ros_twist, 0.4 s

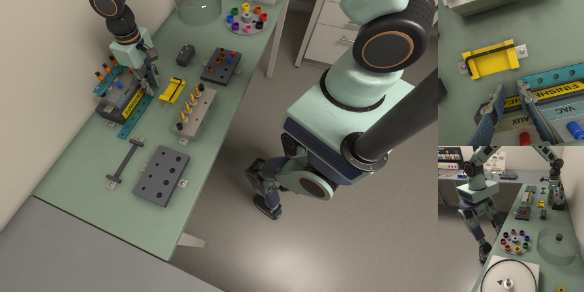R 506 313 887, 1 1 -100, -42 91 0, 26. Camera -26 465 1430, 35 -27 -90, -68 -73 -5

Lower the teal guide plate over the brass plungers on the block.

twist: {linear: {x: -0.047, y: 0.104, z: 0.000}, angular: {x: 0.00, y: 0.00, z: 0.00}}
gripper: {position: 0.026}
